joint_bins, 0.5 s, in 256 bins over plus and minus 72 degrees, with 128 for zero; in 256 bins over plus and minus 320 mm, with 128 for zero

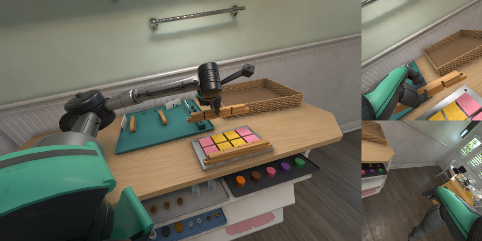R joints 92 78 -35 112 -94 102 -151, 444 -358 293, 0 0 -100, 100 0 0, 96, tips 15 -12 123, 21 106 124, 4 106 125, -13 107 122, -28 104 102. L joints 105 75 -85 124 47 -93 101, 533 345 133, 30 1 -96, -59 -79 -19, 13, tips 15 -32 124, 23 -61 125, 6 -60 125, -10 -43 56, -22 -41 51. Torso joints 191. Base. Head 48 25. Camera 147 69 398, 51 68 -54, 73 -66 -14

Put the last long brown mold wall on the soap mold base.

128 128 128 128 128 128 128 255 128 128 128 128 128 128 128 128 128 128 128 128 128 128 128 119 119 124 127 120 120 148 1 128 128 128 128 128 128 128 128 128 128 128 128 128 128 128 128 128 128 128 128 128
